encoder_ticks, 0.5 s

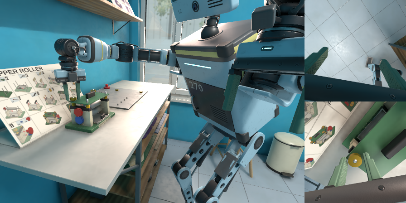R joints 122 22 -88 55 -89 94 109, 661 -209 147, 0 0 -100, -97 -24 0, 34. L joints 141 85 -79 132 103 -109 48, 350 394 267, 19 8 -98, 1 -100 -8, 110. Torso joints 383. Base. Camera 633 557 370, -40 -86 -32, -91 41 4
3437,2301,1041,2674,1034,3119,3286,34,3654,3018,1150,3554,3218,806,2596,110,383,0,0,2048

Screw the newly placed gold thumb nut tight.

3434,2301,1049,2675,1027,3122,2605,34,3654,3018,1150,3553,3218,805,2596,110,383,0,0,2048
